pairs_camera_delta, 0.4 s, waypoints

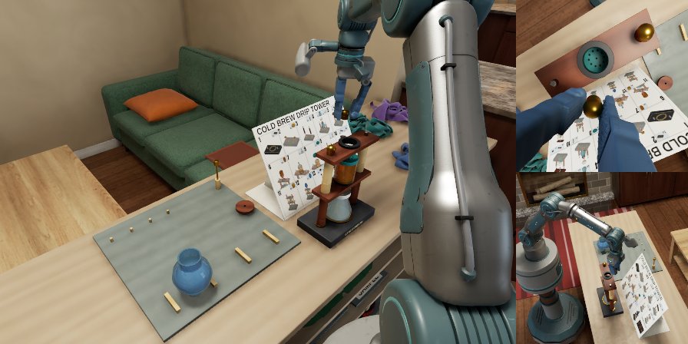R 222 -156 902, -1 83 55, -100 -5 4, 21. Base. Camera 713, 0 -83 -56

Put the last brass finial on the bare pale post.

position x=+68 y=-7 z=+7 rotation rx=-0.3 ry=+0.6 rz=-0.1 grip=-10 | base forward=+0 left=+0 turn_left=+0.0
